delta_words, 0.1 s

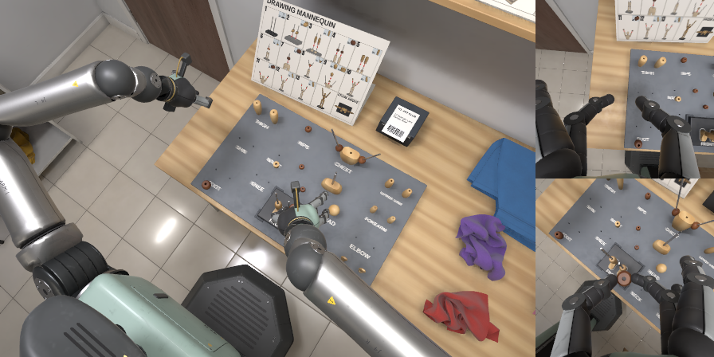R -2 803 192, -8 86 50, 99 0 16, 18, tips 0 -20 145, 23 82 143, 0 16 146, -23 79 145. L -258 785 523, 28 87 42, 83 0 -56, 30, tips 0 25 145, 23 -102 129, 0 -23 147, -23 -103 129. Base. Camera 1049, -8 94 32, 100 9 0

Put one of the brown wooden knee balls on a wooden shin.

R left 8 up 3 away 2 ccw 1 close 15t500505498i500498500m500492497r500500500 L right 0 open 1t500500500i500499500m500500500r500500500 B500500500
